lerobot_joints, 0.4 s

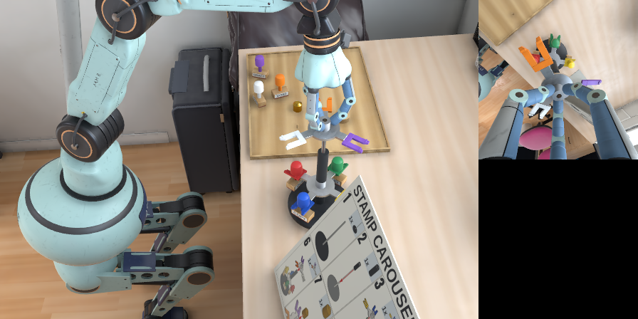R joints 31 10 62 2 89 42, 473 -248 1005, 5 -14 -99, 32 -94 14, 16, tips 0 -15 146, 14 8 147, -15 8 146. Torso joints 9. Base. Camera 252 -887 1644, 6 67 -74, 98 -17 -7
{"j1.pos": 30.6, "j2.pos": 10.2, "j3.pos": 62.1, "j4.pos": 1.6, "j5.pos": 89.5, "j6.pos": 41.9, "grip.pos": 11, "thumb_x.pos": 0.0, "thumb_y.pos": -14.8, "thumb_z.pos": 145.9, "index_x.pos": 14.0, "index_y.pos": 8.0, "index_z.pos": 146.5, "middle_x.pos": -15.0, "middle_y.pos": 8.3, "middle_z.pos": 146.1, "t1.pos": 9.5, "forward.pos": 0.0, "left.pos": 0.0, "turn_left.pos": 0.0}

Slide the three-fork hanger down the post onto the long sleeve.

{"j1.pos": 30.1, "j2.pos": 9.8, "j3.pos": 65.4, "j4.pos": 1.3, "j5.pos": 86.1, "j6.pos": 42.3, "grip.pos": 1, "thumb_x.pos": 0.0, "thumb_y.pos": -7.5, "thumb_z.pos": 142.3, "index_x.pos": 3.1, "index_y.pos": 1.9, "index_z.pos": 140.6, "middle_x.pos": -3.2, "middle_y.pos": 3.1, "middle_z.pos": 140.2, "t1.pos": 9.5, "forward.pos": 0.0, "left.pos": 0.0, "turn_left.pos": 0.0}
